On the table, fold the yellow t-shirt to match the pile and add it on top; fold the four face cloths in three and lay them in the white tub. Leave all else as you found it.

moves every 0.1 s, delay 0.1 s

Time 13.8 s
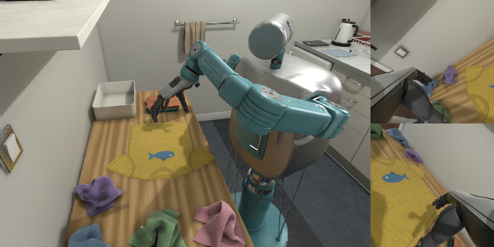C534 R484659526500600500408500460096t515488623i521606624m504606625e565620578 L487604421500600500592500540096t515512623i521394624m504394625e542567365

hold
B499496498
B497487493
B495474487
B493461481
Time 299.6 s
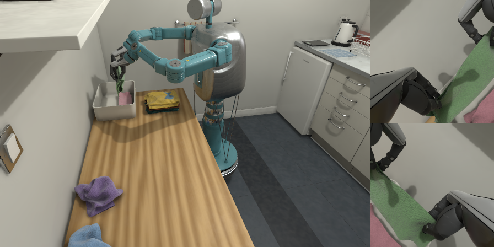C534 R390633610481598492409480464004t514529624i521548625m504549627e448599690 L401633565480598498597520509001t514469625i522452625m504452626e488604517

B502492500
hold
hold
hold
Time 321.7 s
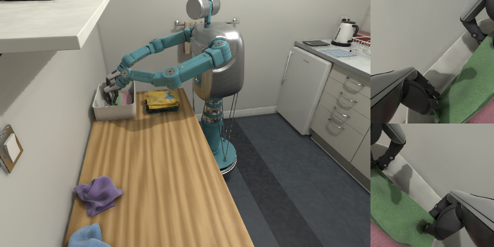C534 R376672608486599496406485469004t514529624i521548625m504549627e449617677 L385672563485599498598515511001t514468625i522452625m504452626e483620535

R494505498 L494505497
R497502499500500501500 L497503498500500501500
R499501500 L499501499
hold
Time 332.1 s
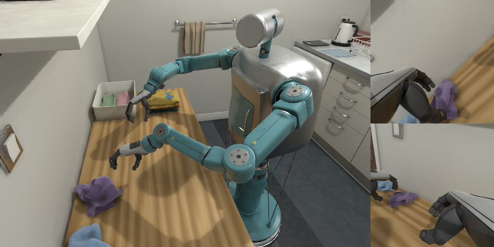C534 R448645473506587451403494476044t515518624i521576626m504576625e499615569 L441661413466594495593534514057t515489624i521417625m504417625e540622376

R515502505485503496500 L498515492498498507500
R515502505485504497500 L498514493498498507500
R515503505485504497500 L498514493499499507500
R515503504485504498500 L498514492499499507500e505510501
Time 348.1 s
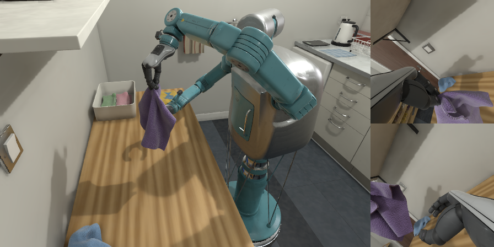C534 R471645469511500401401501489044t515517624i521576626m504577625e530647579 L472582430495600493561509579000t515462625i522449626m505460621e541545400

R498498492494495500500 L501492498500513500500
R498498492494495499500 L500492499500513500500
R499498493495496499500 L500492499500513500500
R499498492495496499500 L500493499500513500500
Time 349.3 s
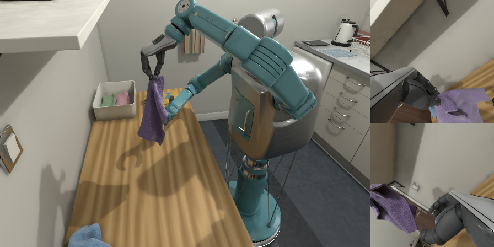C534 R470642458531475408405501468044t515517624i521576626m504577625e517644568 L473573428492600497594509532000t515462625i522449626m505460621e548547385

R500498490495496498500 L501494499500513500500
R499498491495496498500 L500495499500513500500
R499498490495496498500 L500495499500512500500
R499499492496496499500 L500496499500510500500
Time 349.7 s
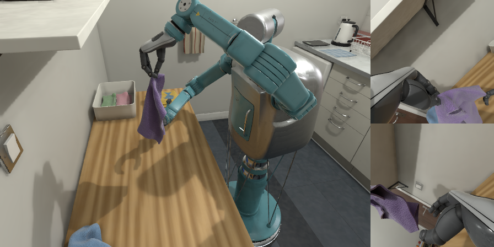C534 R470641454535467412407501462044t515517624i521576626m504577625e515644563 L473571428491600499599509514000t515462625i522449626m505460621e549550381

R499499495497497499500 L500497500500507500500
R500500498 L500499500
R500500499
hold
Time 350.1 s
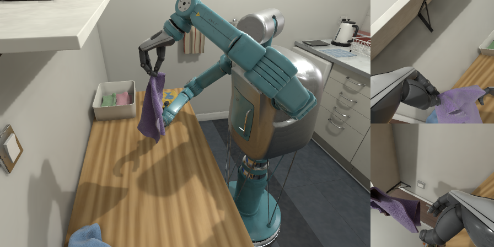C534 R470640452538462416409500458044t515517624i521576626m504577625e513644559 L473570428491600499600509503000t515462625i522449626m505460621e549551379

hold
hold
hold
hold
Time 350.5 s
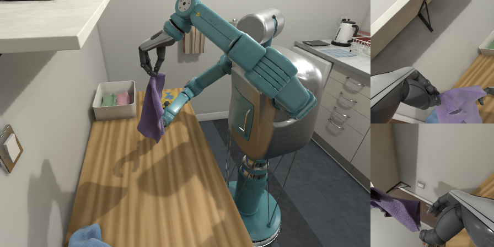C534 R470640452538462416409500459044t515517624i521576626m504577625e513644559 L473570428491600500600509504000t515462625i522449626m505460621e549551379

hold
hold
hold
hold
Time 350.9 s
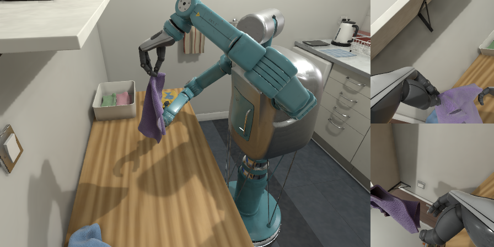C534 R470640452538462416409500459044t515517624i521576626m504577625e513644559 L473570428491600500600509504000t515462625i522449626m505460621e549551379

hold
hold
hold
hold
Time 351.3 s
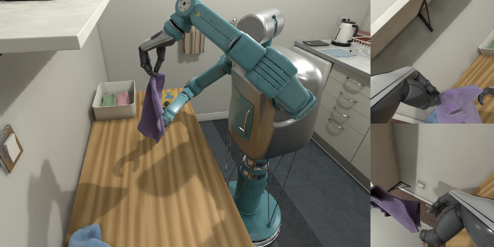C534 R470641452538462416409500459044t515517624i521576626m504577625e513644559 L473570428491600500600509504000t515462625i522449626m505460621e549551379

hold
hold
hold
hold
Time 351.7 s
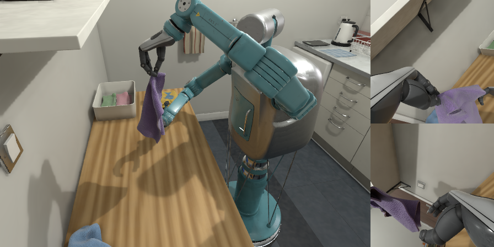C534 R470641452538463416409500459044t515517624i521576626m504577625e513644559 L473570428491600500600509504000t515462625i522449626m505460621e549551379

hold
hold
hold
hold
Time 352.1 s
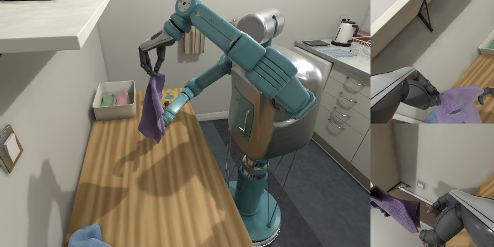C534 R470641452538463416409500459044t515517624i521576626m504577625e513644559 L473570428491600500600509504000t515462625i522449626m505460621e549551379

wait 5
R501498496499499500500
R502497492498498500500
R503495488498497499500
R503494485498495499500
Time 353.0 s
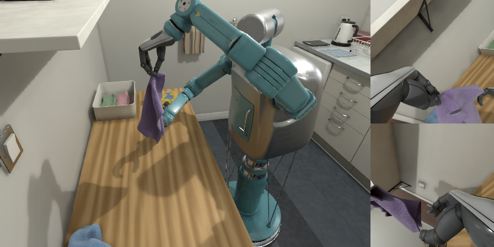C534 R470640450539461417410500457044t515517624i521576626m504577625e512644557 L473570428491600499600509504000t515462625i522449626m505460621e549551379

R503494484498495499500
R504494484498495499500
R504494484498496499500
R504493484498496499500
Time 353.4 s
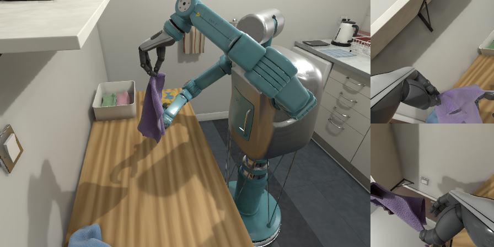C534 R472637444545458421413500451044t515517624i521576626m504577625e509643551 L473570428491600499600509504000t515462625i522449626m505460621e549551379

R505492485498497499500
R506492486499498499500
R508492486500498499500
R509493488500498500500
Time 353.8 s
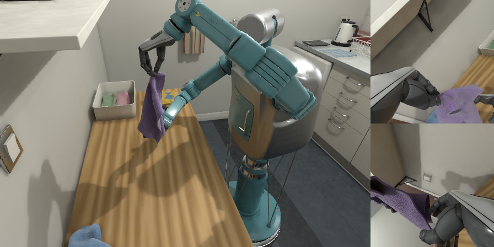C534 R474634437548455424415500447044t515517624i521576626m504577625e508642545 L473570428491600499600509504000t515462625i522449626m505460621e549551379

R508494490499499500500
R506496493
hold
hold
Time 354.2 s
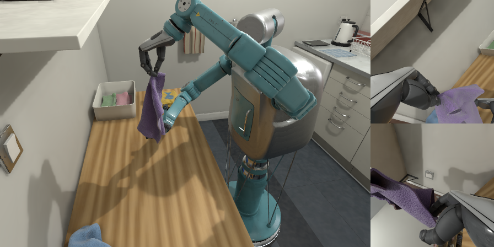C534 R477631433549455426416499445044t515517624i521576626m504577625e508643543 L473570428491600500600509504000t515462625i522449626m505460621e549551379

hold
Rt500505500i500495500m500495500
hold
Ri500495500m500495500
Rt500504500i500494500m500495500
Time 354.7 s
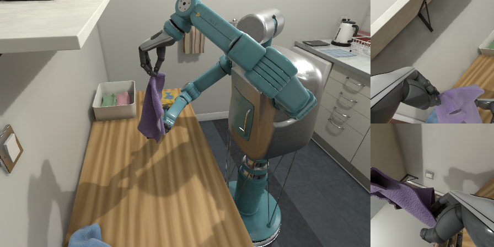C534 R477631433549454425416499445036t515521624i521572626m504572625e508643543 L473570428491600500600509504000t515462625i522449626m505460621e549551379

Ri500494500m500495500
Rt500503500i500494500m500495500
Rt500503500i500494500m500495500
Rt500503500i500494500m500495500
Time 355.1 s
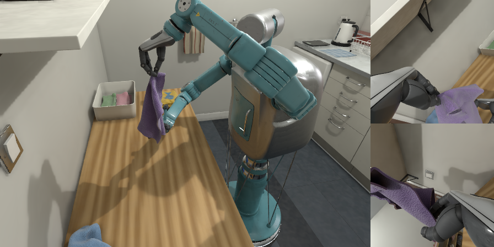C534 R477631433549455425416499445026t515525624i521565626m504567625e508643543 L473570428491600500600509504000t515462625i522449626m505460621e549551379

Rt500504500i500494500m500495500
Rt500504500i500494500m500495500
Rt500504500i500494500m500495500
Rt500504500i500494499m500495500
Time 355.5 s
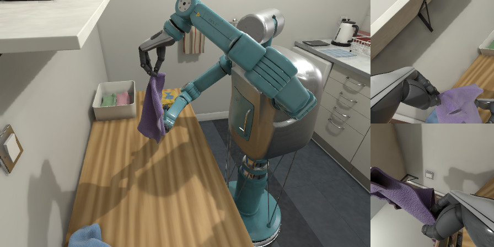C534 R477631433549455425416499445015t516529624i521558626m504560625e508643543 L473570428491600500600509504000t515462625i522449626m505460621e549551379

Rt499504500i500493499m500495500
Rt499504500i500494500m500495500
Rt500504500i500496500m500495500
Rt500505500i500495499m500495500
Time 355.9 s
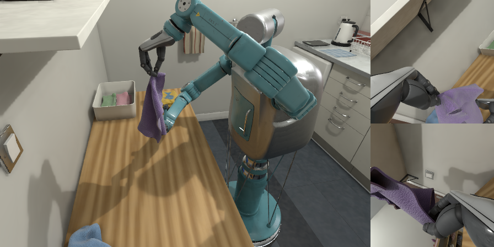C534 R477631433549455425416499445004t515533624i521551626m504554625e508643543 L473570428491600500600509504000t515462625i522449626m505460621e549551379

Rt500505500m500495500
Rt500506500m500495500
Rt501509498i499494498m500498499
Rt502525490i498483492m500492495
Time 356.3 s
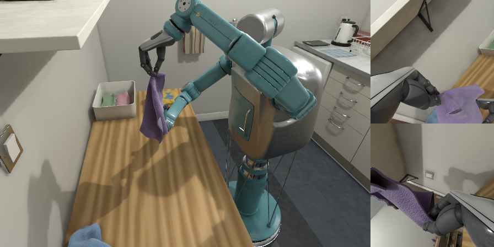C534 R477631433549455425416499445000t515534626i521550626m504549626e508643543 L473570428491600500600509504000t515462625i522449626m505460621e549551379

Rt505539481i496474486m501487492
Rt506542477i496471483m502486492
hold
hold
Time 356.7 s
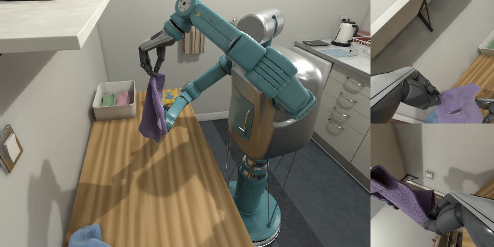C534 R477631433549455425416499445000t516538625i522549625m504546624e508643543 L473570428491600500600509504000t515462625i522449626m505460621e549551379

hold
hold
hold
hold
